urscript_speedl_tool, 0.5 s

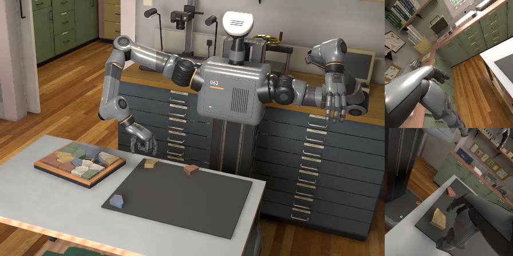R -144 917 1702, 3 100 -1, 97 -3 -24, 46, tips 17 4 124, 27 89 125, 6 44 75, -13 40 67. L 508 606 1493, 0 100 0, 1 0 100, 96, tips 17 13 122, 29 -106 123, 6 -107 125, -18 -107 121. Base. Camera 990, 3 42 91, 100 -6 0

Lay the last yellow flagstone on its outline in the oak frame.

speedl(in_tool([0.017, 0.051, 0.033, 0.03, -0.01, 0.40]), a=5) # right
rq_move(133) # right
set_thumb([0.000, 0.000, 0.000]) # right
set_index([0.000, 0.000, 0.000]) # right
set_middle([0.000, 0.000, 0.000]) # right
set_ring([0.000, 0.000, 0.000]) # right
speedl(in_tool([0.000, 0.000, 0.000, 0.00, 0.00, 0.00]), a=5) # left
rq_move(0) # left
set_thumb([0.000, 0.000, 0.000]) # left
set_index([0.000, 0.000, 0.000]) # left
set_middle([0.000, 0.000, 0.000]) # left
set_ring([0.000, 0.000, 0.000]) # left
set_base([0.000, 0.000, 0.000])
